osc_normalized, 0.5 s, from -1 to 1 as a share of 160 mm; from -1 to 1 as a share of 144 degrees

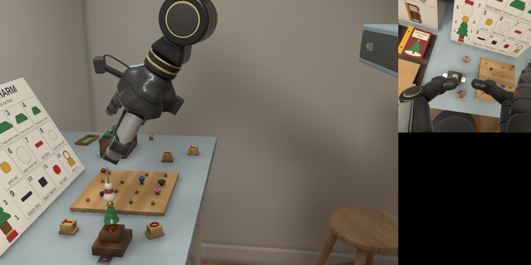R 672 85 999, 53 -9 -85, 8 -99 15, 27, tips 0 -26 158, 30 123 159, 0 24 160, -30 124 157. Base. Camera 482 778 1261, 4 -95 -31, -100 -4 0

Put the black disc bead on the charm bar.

[-0.243, -0.594, -0.230, 0.015, -0.055, -0.096, 0.62, 0.000, 0.000, 0.000, 0.000, 0.000, 0.000, 0.000, 0.000, 0.000, 0.000, 0.000, 0.000, 0.000, 0.000, 0.000]
